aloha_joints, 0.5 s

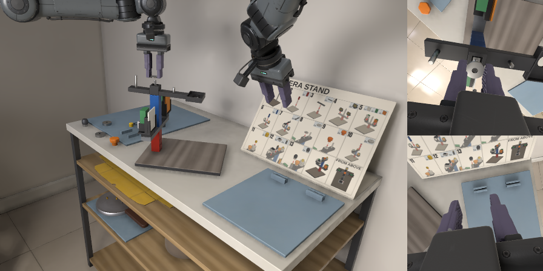R joints -11 65 -43 119 -2 -47 73, 350 -311 277, 53 0 -85, 0 -100 0, 43. L joints -21 11 -32 121 -14 -98 84, 235 83 286, 0 0 -100, 60 -80 0, 25. Torso joints 761. Base. Camera -359 -756 511, 65 65 -39, 72 -69 4
[-0.362, 0.197, -0.554, 2.105, -0.244, -1.704, 1.472, 0.27, -0.193, 1.130, -0.747, 2.084, -0.032, -0.829, 1.275, 0.45, 0.761, 0.000, 0.000, 0.000]

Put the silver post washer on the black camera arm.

[-0.362, 0.204, -0.556, 2.089, -0.243, -1.674, 1.475, 0.00, -0.193, 1.130, -0.747, 2.084, -0.033, -0.829, 1.275, 0.45, 0.761, 0.000, 0.000, 0.000]
